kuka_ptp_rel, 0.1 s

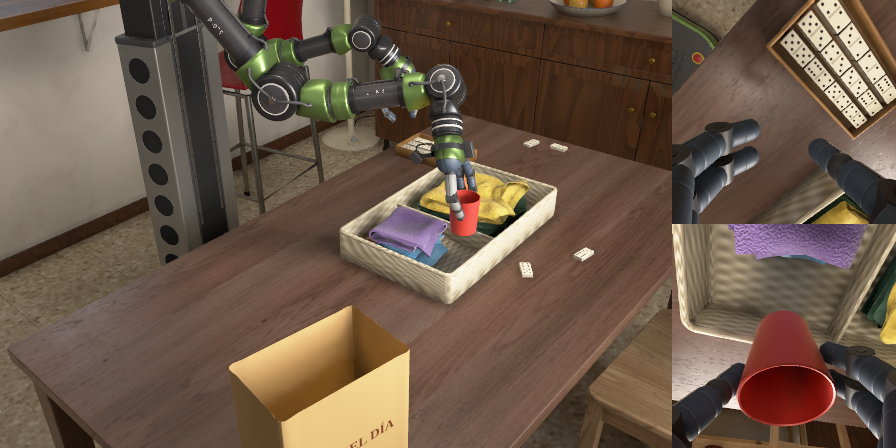R joints -12 31 70 -42 -90 -82, 710 -166 166, 27 2 -96, -9 100 0, 51, tips 0 -34 145, 12 34 146, -12 35 147. L joints 7 -23 131 -11 -62 -159, 402 277 151, 14 -2 -99, 90 43 11, 36, tips 0 27 145, 12 -26 146, -12 -26 147. Torso joints 665. Base. Camera 1056 -1376 864, -40 76 -51, 90 44 -4

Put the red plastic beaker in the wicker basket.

R: PTP_REL {A1 -0.03, A2 0.15, A3 -0.32, A4 -0.02, A5 0.07, A6 0.10}
R: GRIP(36.5)
L: PTP_REL {A1 0.10, A2 0.13, A3 -0.15, A4 0.10, A5 -0.01, A6 -0.10}
